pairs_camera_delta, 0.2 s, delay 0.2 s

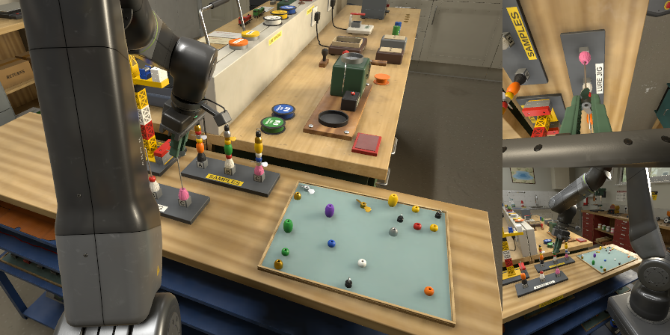R -170 -43 832, -29 70 66, -39 54 -75, 13. Base. Camera 624, -3 -82 -58

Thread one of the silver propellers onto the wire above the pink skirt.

position x=+1 y=+42 z=+30 rotation rx=+0.1 ry=+0.0 rz=+0.0 grip=-4
